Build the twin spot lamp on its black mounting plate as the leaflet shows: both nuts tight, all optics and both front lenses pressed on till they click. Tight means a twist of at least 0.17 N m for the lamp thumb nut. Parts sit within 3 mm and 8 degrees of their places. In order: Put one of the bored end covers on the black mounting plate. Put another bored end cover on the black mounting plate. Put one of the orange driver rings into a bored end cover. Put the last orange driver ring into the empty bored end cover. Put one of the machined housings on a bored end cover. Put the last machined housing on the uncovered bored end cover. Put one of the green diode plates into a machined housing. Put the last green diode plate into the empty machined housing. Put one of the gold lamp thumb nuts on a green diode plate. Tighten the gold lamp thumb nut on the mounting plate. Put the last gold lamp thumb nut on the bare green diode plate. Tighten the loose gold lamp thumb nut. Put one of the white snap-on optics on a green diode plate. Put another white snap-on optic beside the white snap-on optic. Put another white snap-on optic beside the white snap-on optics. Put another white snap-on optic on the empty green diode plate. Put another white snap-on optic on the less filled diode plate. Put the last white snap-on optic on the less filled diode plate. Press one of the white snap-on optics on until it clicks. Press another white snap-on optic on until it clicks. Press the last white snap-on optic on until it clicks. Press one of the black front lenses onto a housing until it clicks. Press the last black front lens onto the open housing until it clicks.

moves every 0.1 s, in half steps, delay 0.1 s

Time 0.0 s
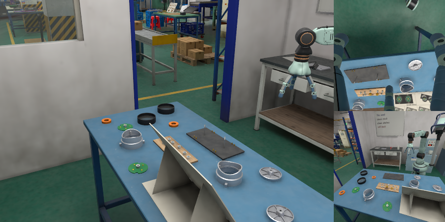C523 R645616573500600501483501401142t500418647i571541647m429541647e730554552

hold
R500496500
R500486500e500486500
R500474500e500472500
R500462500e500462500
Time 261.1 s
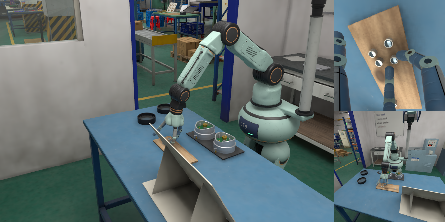C523 R502679576484599506592517465073t500411645i519511647m481511647e566554600

hold
hold
Rt500499499i498499500m502499500
hold
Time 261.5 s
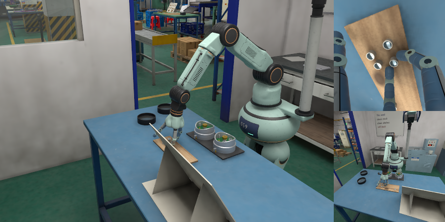C523 R502681576484599506592517465073t500411645i519511647m481511647e565555599

hold
Rt500501500i498499500m502499500
Rm502499500
Ri498499500
Rm502499500
Ri498499500m502499500
Rm502499500
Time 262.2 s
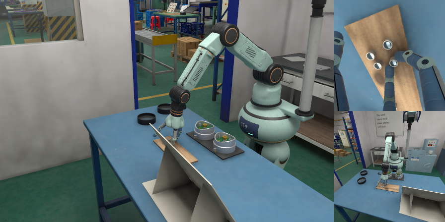C523 R502681576484599506592517465067t500411644i516509647m485509647e565555599

Rt500501501i498499500m502498500
hold
Rt500500501i498499500m502498500
Ri499499500
Rm503499499
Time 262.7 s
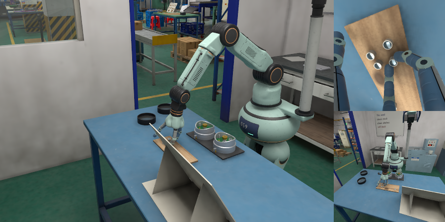C523 R502681576484599506592517465066t500412645i515509647m485508648e565555599

Rt500499500
R500492500i498500500m504500499
R502482499i498501500
R506462499
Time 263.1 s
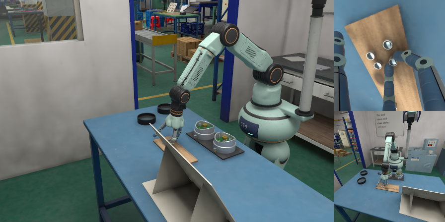C523 R502680576484599506592517465066t500411645i516508648m486507647e566554599

R512444498502498499500
R527424494
R545418491500498500500
R575436486
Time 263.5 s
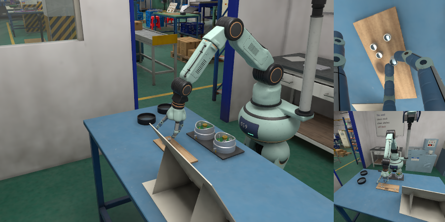C523 R505668576484598506593517466066t500410644i516509648m487508648e572547601

R599466482
R611486478
R614498478501498497500
R614502478
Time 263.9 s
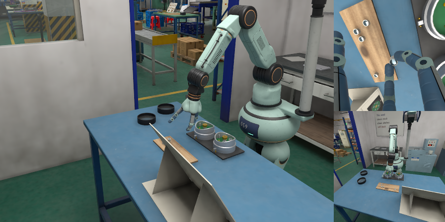C523 R525659572483598506593518467066t500410645i516509648m487508648e586535603

R610504480
R599508482
R584512483500498500500
R567514488
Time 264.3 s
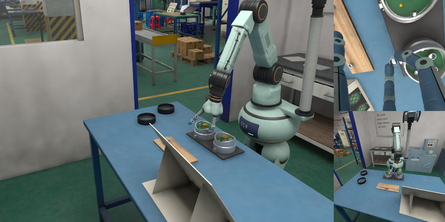C523 R548660567483598506593518468066t500410645i516509648m487508648e597529602

R550512491
R527506494501500497500
R508502498
hold
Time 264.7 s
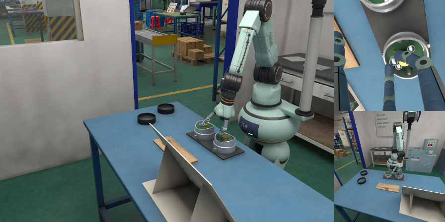C523 R559662565483598506593518469066t500410645i516509648m487508648e601528600

R500500500499500498500
hold
hold
R496504502
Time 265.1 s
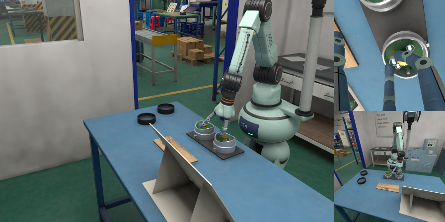C523 R559662565484599505593517469066t500410645i516509648m487508648e600528600

R493506504500498500500
R493510504
R496516502
R500524500
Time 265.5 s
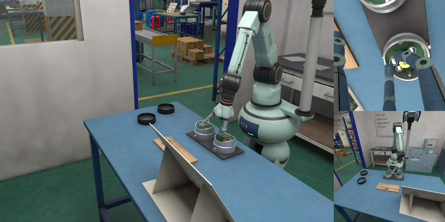C523 R558663566484599505594517469066t500410645i516509648m487508648e599529600

R500528500
R500526500
R500518500
R500512500
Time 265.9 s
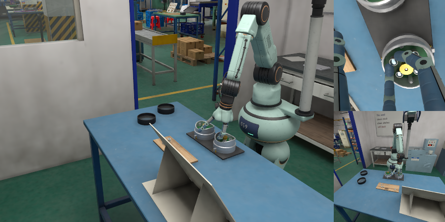C523 R558669566484599505594517469066t500410645i516509648m487508648e596532597

R500506500
R500504500
R500502500
hold
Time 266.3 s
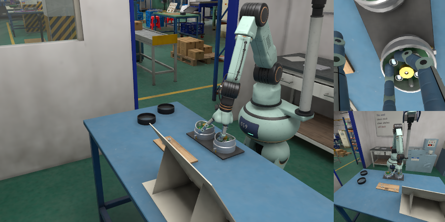C523 R558670566484599505594517469066t500410645i517509648m487507648e595533596

hold
Ri501501500m499501500
hold
hold
Ri501501500m499501500
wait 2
Rm499501500
Ri501501500
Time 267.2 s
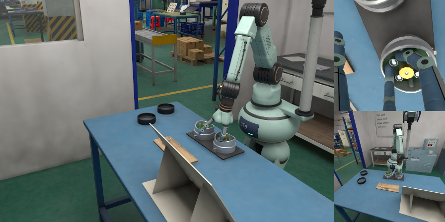C523 R558671566484599505594517469069t500410645i518510648m485509648e595533596

hold
Rm499500500
Ri501500500m499500500
Ri501500500
R500498500t500505501i501500498m496502499
R500490500
R500478500t500504501
R500468500i501501500
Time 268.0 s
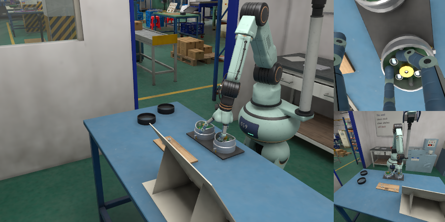C523 R558669566484599505594517469069t500415646i519511646m482510647e596532596

R494466501
R464472509500498500500t500499500
R427480517
R399486524500496500500
